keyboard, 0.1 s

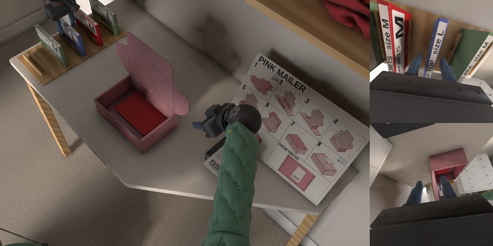R 51 1010 703, -49 71 51, -72 0 -70, 45. L -462 1080 1195, 0 100 0, -73 0 -69, 45. Base. Camera 1185, 0 82 57, 100 0 0

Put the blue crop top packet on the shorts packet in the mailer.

L> x40
